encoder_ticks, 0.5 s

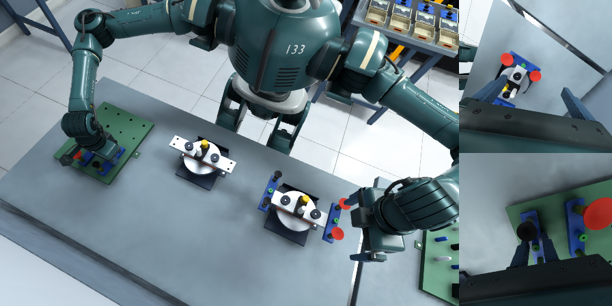R joints 75 61 -86 93 -98 82 33, 473 -351 27, -1 -1 -100, 0 -100 1, 25. L joints 93 70 -76 108 -83 107 -31, 407 345 216, -1 1 -100, 94 33 -1, 110. Torso joints 401. Base. Camera 629 108 757, -44 -15 -89, -43 90 6
2899,2740,1073,3104,928,2983,2420,25,3108,2840,1189,3279,1102,3264,1699,110,401,0,0,2048

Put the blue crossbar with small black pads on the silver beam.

2926,2753,1089,3188,938,3032,2485,14,3108,2840,1189,3280,1102,3264,1699,110,401,0,0,2048
